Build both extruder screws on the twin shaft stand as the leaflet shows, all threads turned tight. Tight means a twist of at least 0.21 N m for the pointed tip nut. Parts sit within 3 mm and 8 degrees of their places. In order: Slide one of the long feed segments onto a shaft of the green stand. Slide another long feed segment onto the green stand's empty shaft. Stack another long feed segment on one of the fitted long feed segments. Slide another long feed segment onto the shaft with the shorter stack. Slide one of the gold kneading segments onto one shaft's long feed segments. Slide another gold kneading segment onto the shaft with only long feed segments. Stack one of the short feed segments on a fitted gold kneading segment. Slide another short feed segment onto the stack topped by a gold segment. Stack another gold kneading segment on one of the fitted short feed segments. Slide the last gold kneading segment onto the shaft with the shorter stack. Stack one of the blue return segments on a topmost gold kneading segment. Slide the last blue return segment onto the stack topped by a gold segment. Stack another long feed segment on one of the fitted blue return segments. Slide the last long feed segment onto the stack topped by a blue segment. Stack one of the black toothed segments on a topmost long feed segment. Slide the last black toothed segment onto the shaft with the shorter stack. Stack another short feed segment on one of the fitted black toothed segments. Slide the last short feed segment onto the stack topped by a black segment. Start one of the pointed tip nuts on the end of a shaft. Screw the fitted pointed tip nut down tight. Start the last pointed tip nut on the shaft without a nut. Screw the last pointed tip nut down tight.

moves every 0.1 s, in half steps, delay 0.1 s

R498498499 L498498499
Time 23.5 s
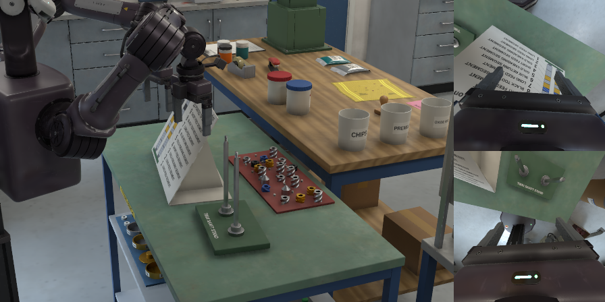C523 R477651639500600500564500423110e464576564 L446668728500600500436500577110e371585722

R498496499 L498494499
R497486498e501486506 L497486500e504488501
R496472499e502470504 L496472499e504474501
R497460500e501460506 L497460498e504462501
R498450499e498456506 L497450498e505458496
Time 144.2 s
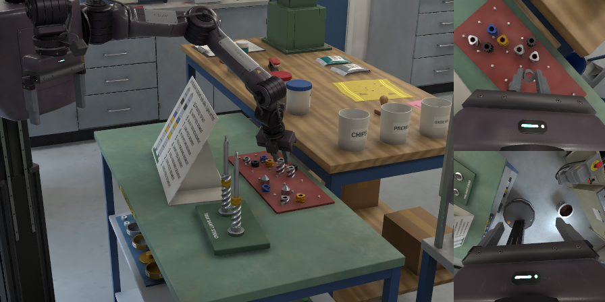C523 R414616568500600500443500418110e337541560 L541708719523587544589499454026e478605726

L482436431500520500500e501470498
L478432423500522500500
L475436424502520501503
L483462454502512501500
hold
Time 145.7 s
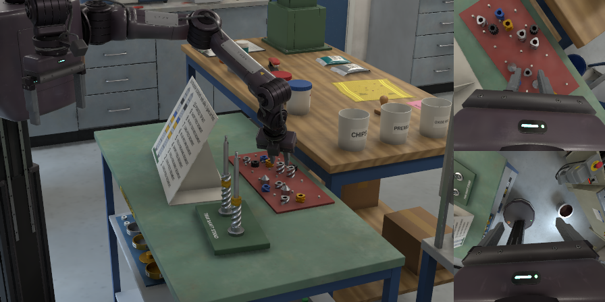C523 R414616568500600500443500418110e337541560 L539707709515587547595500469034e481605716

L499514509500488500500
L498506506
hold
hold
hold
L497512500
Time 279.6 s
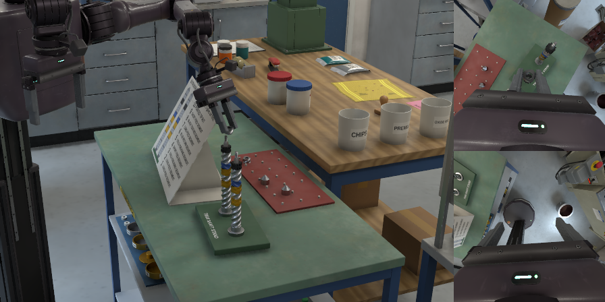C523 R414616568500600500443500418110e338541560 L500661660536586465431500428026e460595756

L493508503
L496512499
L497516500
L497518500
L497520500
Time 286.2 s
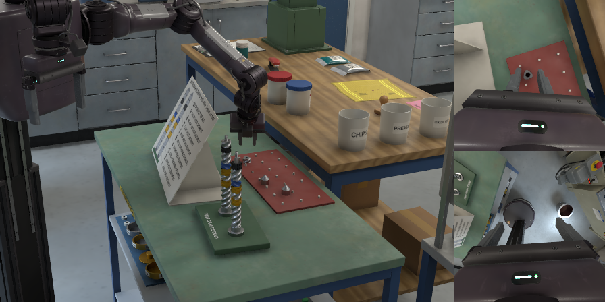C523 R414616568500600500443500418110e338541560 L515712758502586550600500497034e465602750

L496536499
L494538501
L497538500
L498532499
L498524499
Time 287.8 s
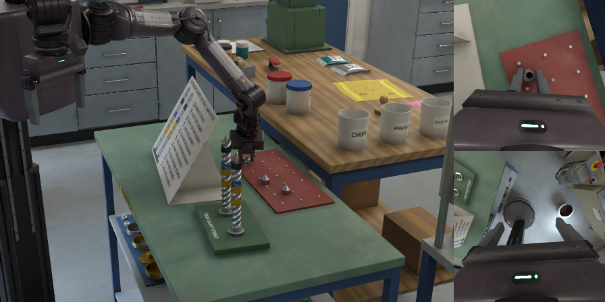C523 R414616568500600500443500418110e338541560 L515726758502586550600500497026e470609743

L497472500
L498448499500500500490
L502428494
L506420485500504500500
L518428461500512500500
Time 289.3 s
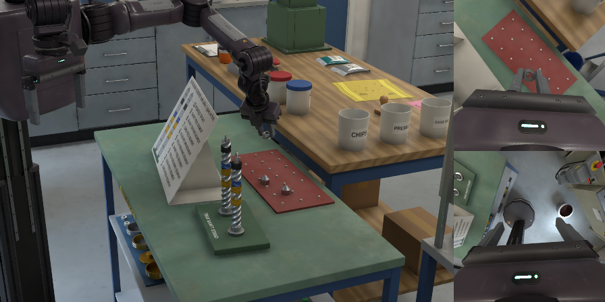C523 R414616568500600500443500418110e338541560 L529684711524586544588500452026e474594736

L494456398500528500500e519460442
L487458398500526500500e517466438
L484460398500526500500e513466436
L479462397499528502500e509468438
L475464397499528502500e506468436
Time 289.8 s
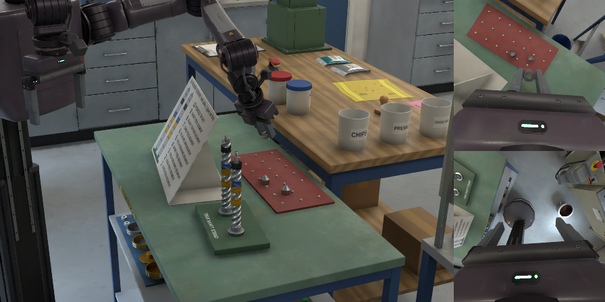C523 R414616568500600500443500418110e338541560 L527673683534586537573500431026e479583720

L472466397500528500500e502462428
L468468399500526500500e494452422
L464470399498526499500e488454423
L463470400498526499500e490470431
L465474411500524500500e489478439
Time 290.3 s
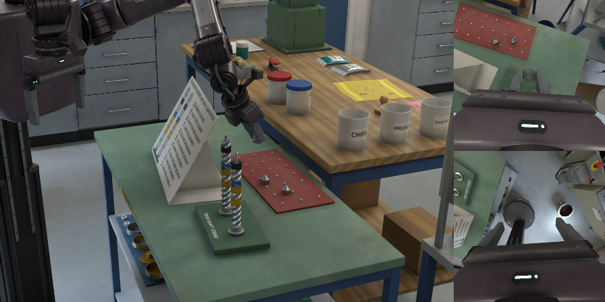C523 R413616568500600500443500418110e337541560 L519665654543586526552500415026e478571702

L467480425500520500500e484474440
L475484445500516500500e483478454
L482488463499510502500e491490471
L492494484499506502500
L497498498
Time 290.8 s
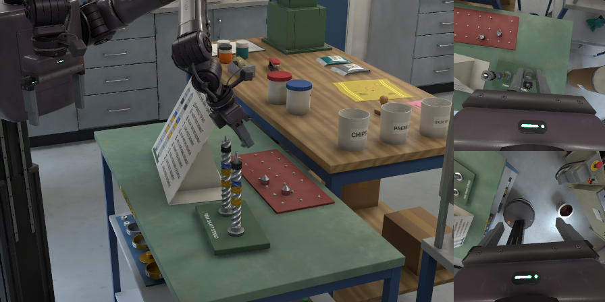C523 R413616567500600500443500418110e337541560 L512660638546587520539500408026e474565689

hold
hold
L499498502
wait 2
L499498504
hold
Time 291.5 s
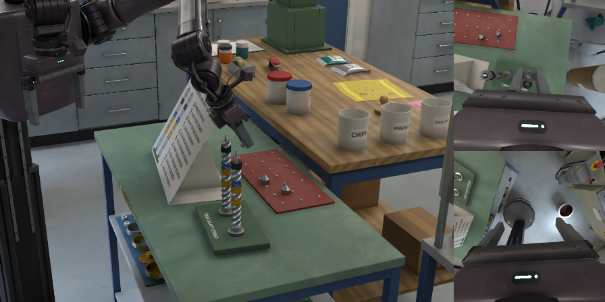C523 R413616568500600500443500418110e337541560 L512660638546587519538500408026e474565689

hold
hold
L488500496
L479500492
L474498492
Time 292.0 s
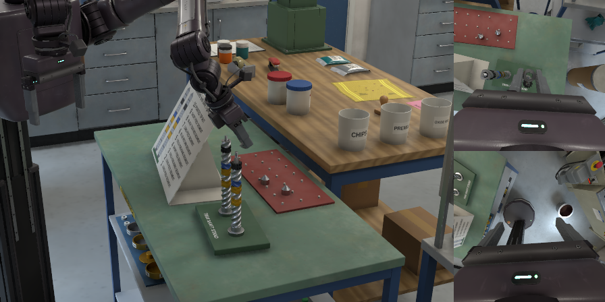C523 R414616568500600500443500418110e337541560 L511661637546587519538500408026e474565689

L475500494500498500500e491490479
L481502496e489488478
L487504498e493494483
L493510500e498502486
L499512502
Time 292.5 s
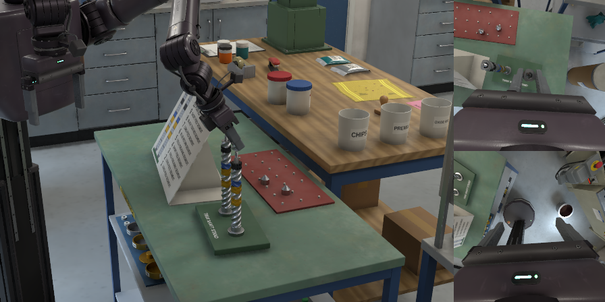C523 R413616568500600500443500418110e337541560 L506661635546587520539500408026e472563685

L500516503
L498518503
L496520502
L497522500
L499520502
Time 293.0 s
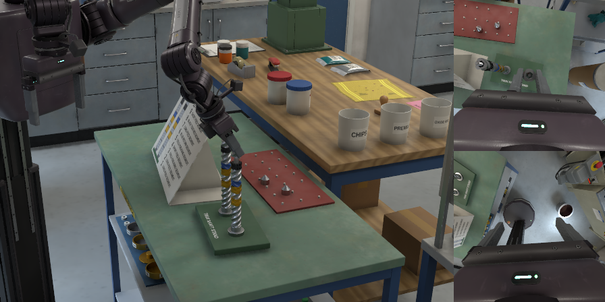C523 R413616568500600500443500418110e337541560 L506667636546587520539500408026e473565683

L499516502
L499512502
L499508502
hold
hold
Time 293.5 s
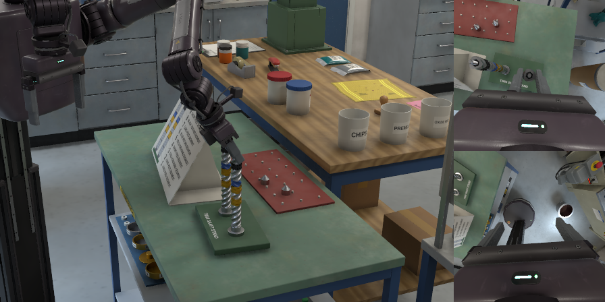C523 R413616568500600500443500418110e337541560 L506670636546587520539500408026e474568682

L499500502500500500510
L499500502500500500508
hold
hold
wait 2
L498486503
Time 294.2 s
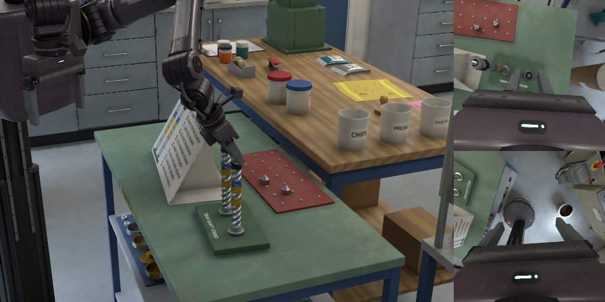C523 R413616568500600500443500418110e337541560 L506671635546587520539500408034e474568682

L498466503
L499446504
L501432508498498499500
L506440519497494500500e490470527
L513462534495490504500e496482534
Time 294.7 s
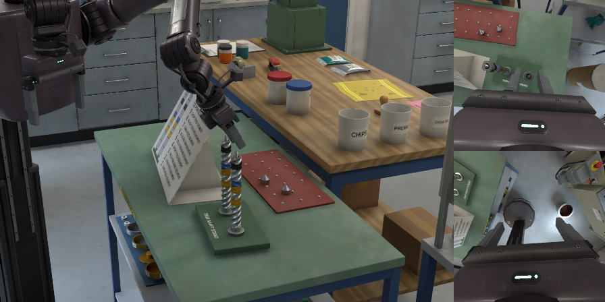C523 R413616568500600500443500418110e337541560 L507658637546587519540499408034e473563686

L521484554494482505500
L530498575490476507500
L535510586489472509500
L534520590489470509500
L531528588487468508500e506524568
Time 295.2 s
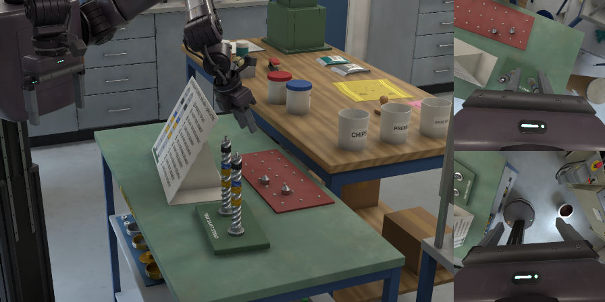C523 R413616568500600500443500418110e337541560 L514657654536591521558496419034e474562703

L529536584487468508500
L526544582488470506500
L522552579488470506500
L518556579487468508500e503554558
L517560576487470508500e501564557
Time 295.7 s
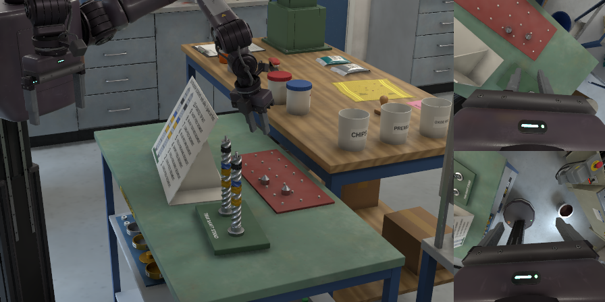C523 R413616568500600500443500418110e337541560 L522669677523596518580492440034e475571722

L516566575487470508500e499570550
L512568572487470508500e494572547
L509568570490470507500e491564540
L509570567490470507500
L507572566488470506500
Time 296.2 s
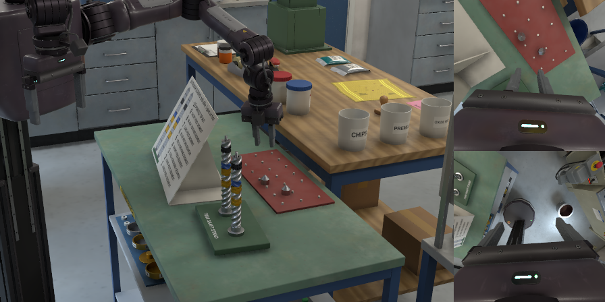C523 R414615568500600500443500418110e337541560 L527688697510599512594494467034e473589737

L505570565488472506500
L503566561488472506500
L500556552488476506500e497536508
L498544540492480504500e495530504
L499530529493486503500e500522500
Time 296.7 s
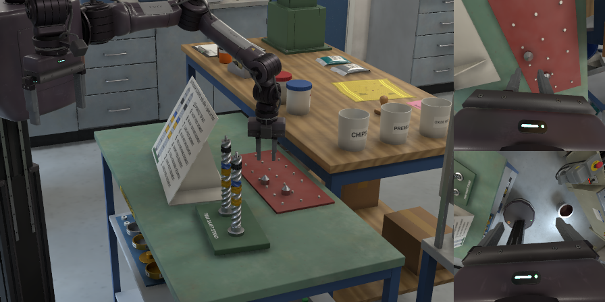C523 R414616568500600500443500418110e337541560 L529707713501600502600499492034e471598742

L500514514494492501500e501512498
L495504507e505502496
Le506498495
hold
L498498499
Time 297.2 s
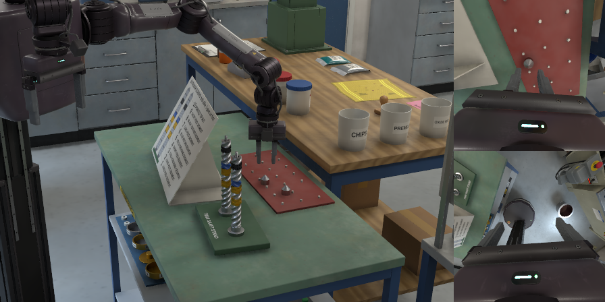C523 R414616568500600500443500418110e337541560 L529710716500600500600500498034e471600742

L498506499
L496522499
L496532499
L496538499
L496540499
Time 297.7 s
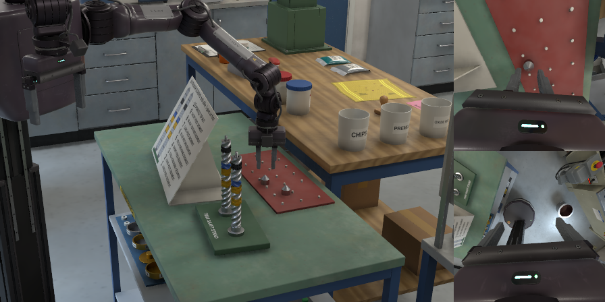C523 R414616568500600500443500418110e338541560 L529716716500600500600500498034e472602741

L497538500
L497534500
L496530499
L496520499
hold
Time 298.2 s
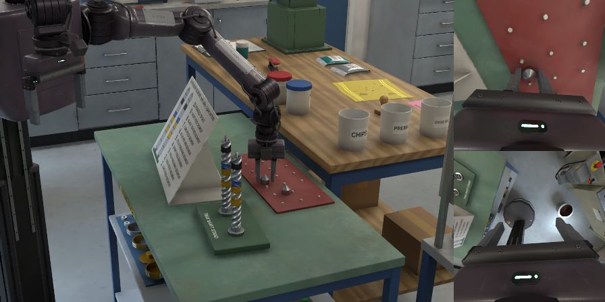C523 R414616568500600500443500418110e337541560 L528726716500600500600500498034e474607736

hold
hold
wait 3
L497496498
hold
hold
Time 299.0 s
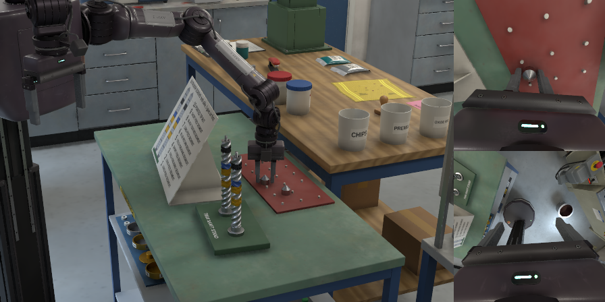C523 R414616568500600500443500418110e338541560 L528726716500600500600500498034e474608736

hold
L497498500500500500466
hold
hold
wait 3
L498484499
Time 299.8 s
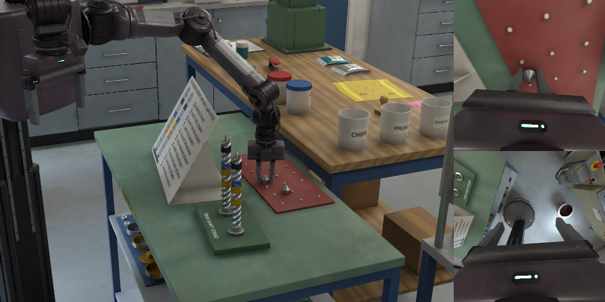C523 R414616568500600500443500418110e338541560 L528726716500600500600500498027e474608736

L498462499
L497438498
L496424499500496500500
L493424495502492501500
L493434490502486501500
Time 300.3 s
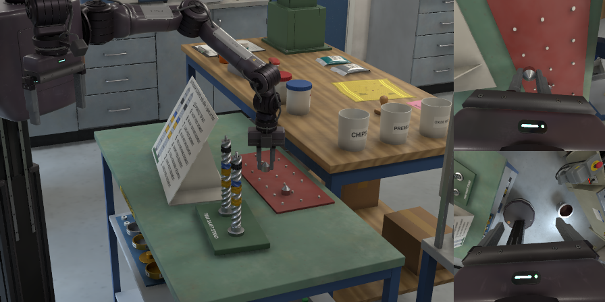C523 R414616568500600500443500418110e337541560 L528713716500600500600500500027e471603741

L492436480500478500500
L491428471500470500500
L485418465500466500500
L483416458500464500500e496478502
L481418455500464500500
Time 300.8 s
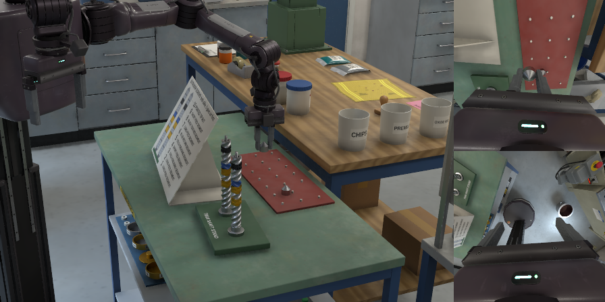C523 R414616568500600500443500418110e338541560 L526693709501600500597500525027e468598747

L478420448500464500500
L476424444500464503500e510478483
L476426441499464502500e513466478
L474432440500464500500e514460473
L469438436500464500500e516454467
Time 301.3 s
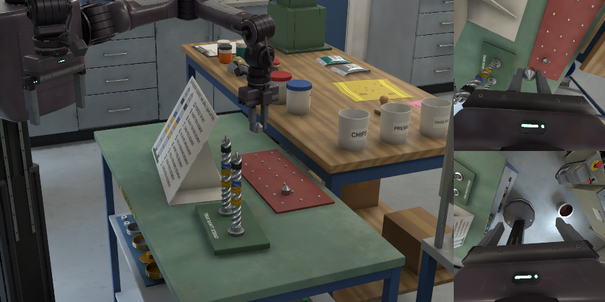C523 R414616568500600500443500418110e338541560 L520672694500600500583500556027e468592745

L466446434500464500500e514456466
L464452430500464500500e516458460
L460460428499462502500e516462457
L457468426499462502500e515462454
L456480427500466500500e515470454
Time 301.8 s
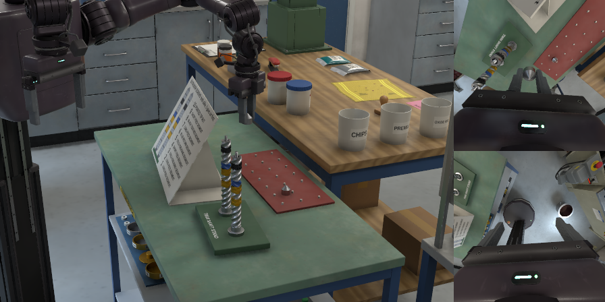C523 R414616568500600500443500418110e338541560 L511660675500600500558500581027e471580737

L459488434500470500500e514476456
L464494447499476502500e509478463
L473496462498482499500e505480469
L483500478498488499500
hold
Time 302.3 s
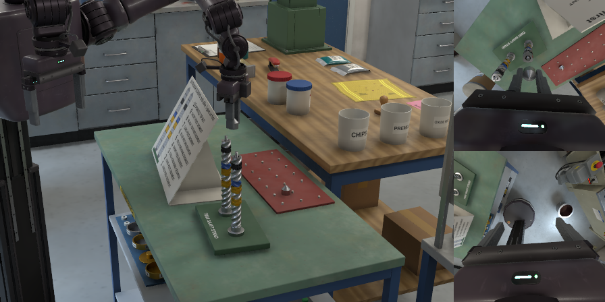C523 R413616568500600500443500418110e338541560 L502658661500600500538499593027e474573727

L497498500
hold
hold
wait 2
L494498501
L489498502
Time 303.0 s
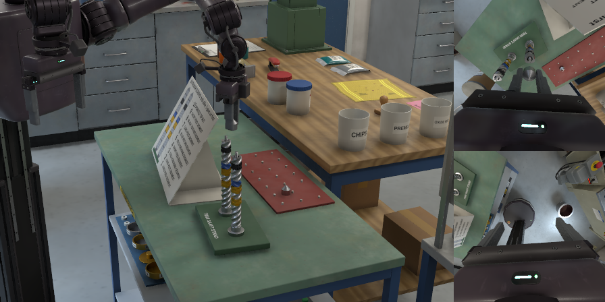C523 R414616568500600500443500418110e337541560 L502658660500600500537500593027e474573727

L487498505
L487502505
L488504504
L489504502
L490506503
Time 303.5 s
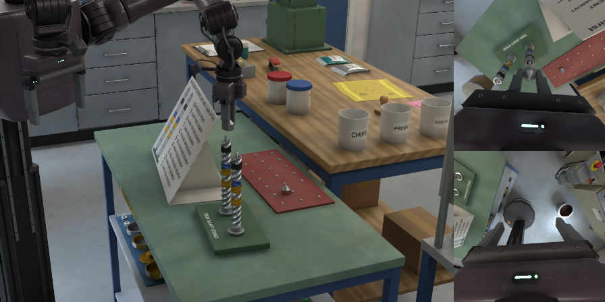C523 R413616568500600500443500418110e337541560 L500659661500600500537500593027e474574729

L490506503
L490508503
L493508503
L496508502
L497508500
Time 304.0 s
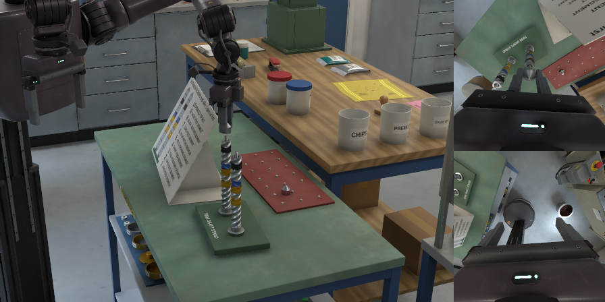C523 R414616568500600500443500418110e338541560 L498661662500600500537500593027e474575729

L497508500
L497506500
L497506500
L497506500
L497506500
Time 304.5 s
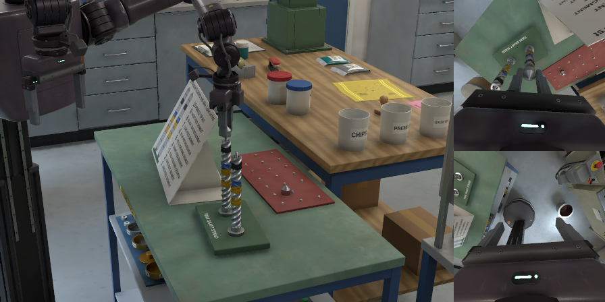C523 R414616568500600500443500418110e338541560 L498664662500600500537500593027e474576729

L497508500
L497508500
L497506500
L497498500
hold
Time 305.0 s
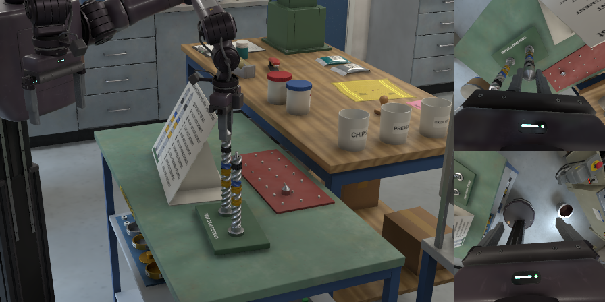C523 R413616568500600500443500418110e338541560 L498666662500600500537500593027e474577729

hold
hold
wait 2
L498498499500546500500
L497498498500592500500
L497498498500608500500e500486490
